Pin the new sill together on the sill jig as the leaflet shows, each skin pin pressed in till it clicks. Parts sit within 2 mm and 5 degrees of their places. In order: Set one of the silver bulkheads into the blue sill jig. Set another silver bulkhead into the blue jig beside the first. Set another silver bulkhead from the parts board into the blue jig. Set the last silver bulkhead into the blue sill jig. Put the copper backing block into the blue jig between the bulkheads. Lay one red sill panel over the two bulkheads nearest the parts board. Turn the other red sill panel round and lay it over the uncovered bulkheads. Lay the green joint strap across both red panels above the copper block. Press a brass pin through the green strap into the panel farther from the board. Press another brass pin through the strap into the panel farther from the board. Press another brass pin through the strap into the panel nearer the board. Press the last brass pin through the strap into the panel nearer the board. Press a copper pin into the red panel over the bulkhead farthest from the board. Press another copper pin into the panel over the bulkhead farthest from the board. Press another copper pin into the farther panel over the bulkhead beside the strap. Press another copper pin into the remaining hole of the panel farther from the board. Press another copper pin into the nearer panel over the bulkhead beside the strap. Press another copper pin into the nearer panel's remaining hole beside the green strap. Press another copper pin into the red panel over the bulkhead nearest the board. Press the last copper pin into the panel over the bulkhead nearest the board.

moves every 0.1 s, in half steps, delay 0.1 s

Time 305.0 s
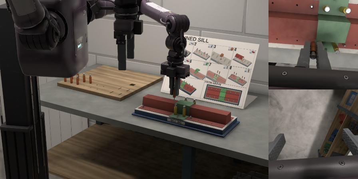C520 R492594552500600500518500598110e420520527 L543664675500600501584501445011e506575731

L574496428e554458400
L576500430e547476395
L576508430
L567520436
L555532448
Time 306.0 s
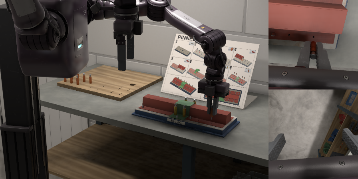C520 R492594552500600500517500598110e419520526 L573674648500600500584500445011e520577693

L497506503
hold
L497498501
hold
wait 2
L496498505
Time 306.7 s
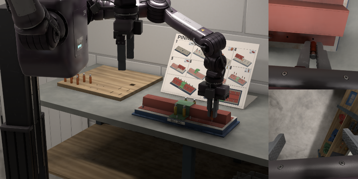C520 R492594552500600500517500598110e419520526 L573676648500600500584500445011e520578693

hold
L499498504
hold
hold
L497502503
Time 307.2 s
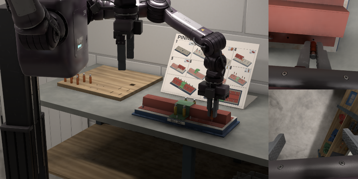C520 R492594552500600500517500598110e419520526 L573676649500600500584500445011e520578693

L497506503
L497508503
L497510501
L497514501
L497516501
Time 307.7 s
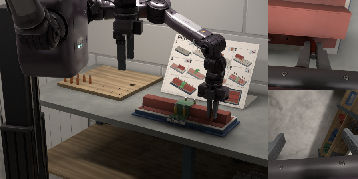C520 R492594552500600500517500598110e419520526 L573678649500600500584500445011e520579692

L497518503
L497520503
L497522503
L497524503
L497518503
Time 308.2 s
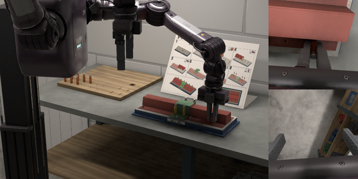C520 R492594552500600500517500598110e420520527 L573681648500600500584500445011e520581691

hold
L497512503
L497504503
L497500503
L497496503
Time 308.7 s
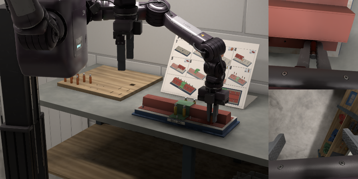C520 R492594552500600500517500598110e420520527 L573681648500600500584500445011e520581691

L497494503
hold
hold
L497494503500500500516
hold
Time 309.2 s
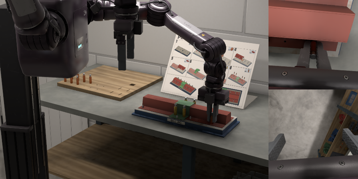C520 R492594552500600500518500598110e419520526 L573681648500600500583500445011e520581692

hold
hold
hold
hold
hold
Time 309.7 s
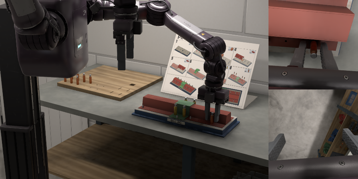C520 R492594552500600500517500598110e419520526 L573680649500600500584500445027e520580692

hold
hold
hold
L497476501
L497450503
L494430506
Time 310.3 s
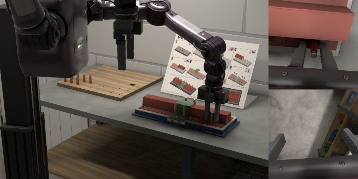C520 R492594552500600500517500598110e419520527 L573677649500600500584500445027e520578693

L486426512e498456527
L469442532e492464550
L452468551e485476571
L438490568e476486587
L426498577
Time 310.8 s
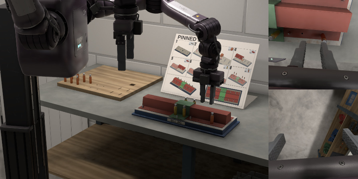C520 R492594552500600500517500598110e419521527 L565663657500600500583500445027e516569711

L423502582
L423502582
L421504579
L422502578
L421502579e432504579
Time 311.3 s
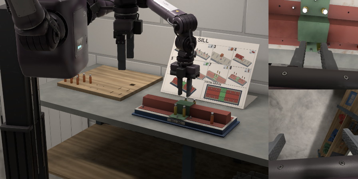C520 R492594552500600500517500598110e419521527 L543664679500600500584500445027e501570737

L423502580e425506574
L423504580e416514571
L421504579e408520562
L423502580e399526557
L421502579
